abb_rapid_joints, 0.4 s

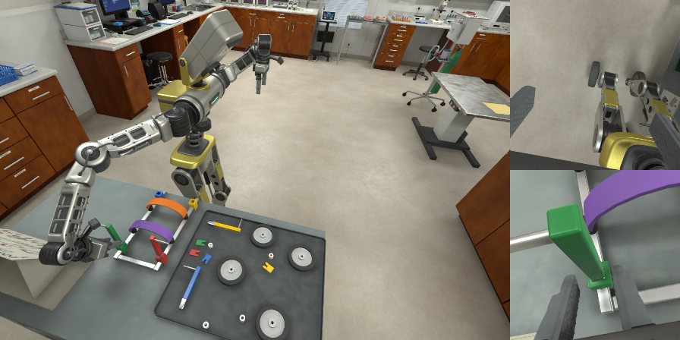R joints 92 126 -127 54 -60 100 12, -69 -594 92, 0 64 -77, 100 0 0, 32. L joints 118 65 -74 128 -53 113 -108, 268 241 388, 0 0 -100, 0 -100 0, 110. Torso joints 478. Base. Camera 512 -910 883, -16 72 -67, 97 25 5
T_ROB_R: MoveAbsJ [91.9,125.8,-126.5,54.5,-60.2,100.2,11.9], vmax, fine, tool0;
T_ROB_R: g_MoveTo 31.8;
T_ROB_L: MoveAbsJ [117.6,65.2,-73.9,127.9,-53.0,113.1,-107.6], vmax, fine, tool0;
T_ROB_L: g_MoveTo 110.0;
Set_torso [477.6];
Set_base [0.0,0.0,0.0];

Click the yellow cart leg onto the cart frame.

T_ROB_R: MoveAbsJ [72.2,130.7,-103.2,67.1,-63.2,106.0,7.8], vmax, fine, tool0;
T_ROB_R: g_MoveTo 37.8;
T_ROB_L: MoveAbsJ [117.5,65.3,-74.0,128.1,-53.2,112.9,-107.7], vmax, fine, tool0;
Set_torso [478.5];
Set_base [0.2,0.0,0.0];
